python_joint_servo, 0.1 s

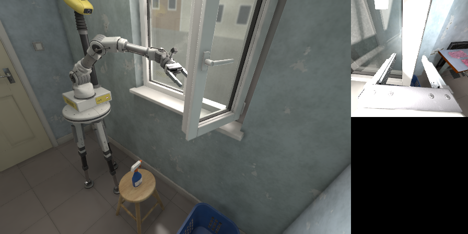R joints -5 44 29 61 -96 47 -92, 810 137 1341, 91 -27 -30, -29 -96 0, 72. Torso joints 390. Camera 1188 -481 1616, -48 69 -55, 80 60 6
arm.servo_j([-0.087, 0.771, 0.513, 1.057, -1.672, 0.812, -1.613])
arm.gripper.move(0.072)
torso.move(0.390)

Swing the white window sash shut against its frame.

arm.servo_j([-0.099, 0.840, 0.503, 0.950, -1.667, 0.792, -1.662])
